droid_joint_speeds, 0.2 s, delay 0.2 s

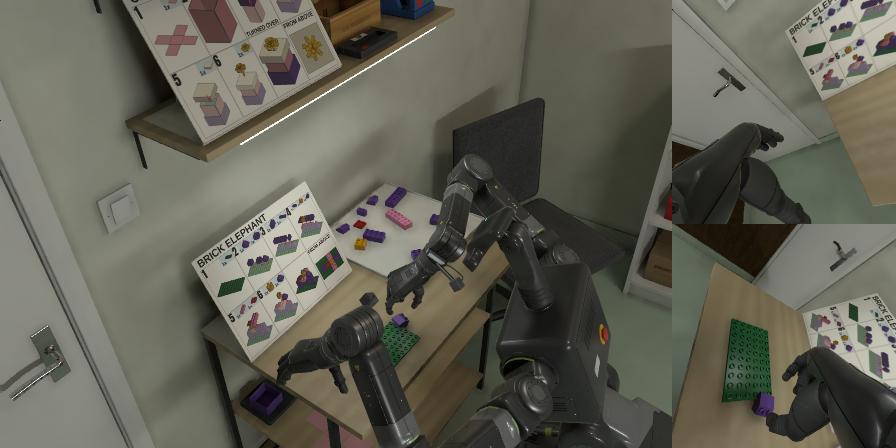R joints 143 24 -86 122 84 -76 57, 459 20 859, 13 -13 -98, 74 67 1, 31, tips 15 15 125, 15 79 125, 7 44 74, -10 40 66, -21 39 59. L joints 147 69 -69 93 90 -108 24, 500 411 1015, 0 0 -100, -100 0 0, 96, tips 15 12 123, 21 -106 124, 4 -106 125, -13 -107 122, -28 -104 102. Torso joints 55. Base. Camera 78 1090 2001, 36 -71 -61, -91 -41 -7

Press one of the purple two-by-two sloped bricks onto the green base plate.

[-0.33, 0.35, 0.23, 0.00, 0.38, 0.36, -1.64, 0.67, 0.000, 0.000, 0.000, 0.000, 0.000, 0.000, 0.000, 0.000, 0.000, 0.000, 0.000, 0.000, 0.000, 0.000, 0.000, 0.00, 0.00, 0.00, 0.00, 0.00, 0.00, 0.00, 0.00, 0.000, 0.000, 0.000, 0.000, 0.000, 0.000, 0.000, 0.000, 0.000, 0.000, 0.000, 0.000, 0.000, 0.000, 0.000, 0.000, 0.000, 0.000, 0.00]
